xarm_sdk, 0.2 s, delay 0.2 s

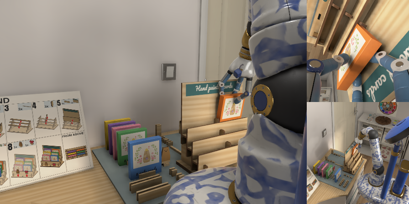R 430 -295 250, 36 0 -93, 93 0 36, 38, tips 0 -26 147, 25 13 147, -25 12 147. Base. Camera -114 326 382, 86 -47 -19, -48 -88 -1
arm.set_servo_cartesian([430.0, -295.0, 250.1, 158.8, 0.1, 90.2])
arm.set_gripper_position(228)
arm.move_thumb(0.0, -25.7, 146.9)
arm.move_index(24.7, 12.8, 147.3)
arm.move_middle(-24.6, 12.5, 147.0)
base.move(0.0, 0.0, 0.0)

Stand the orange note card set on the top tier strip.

arm.set_servo_cartesian([430.3, -295.2, 257.0, 157.7, 0.2, 90.2])
arm.set_gripper_position(225)
arm.move_thumb(0.0, -25.8, 146.8)
arm.move_index(24.0, 13.5, 146.5)
arm.move_middle(-23.1, 13.2, 146.9)
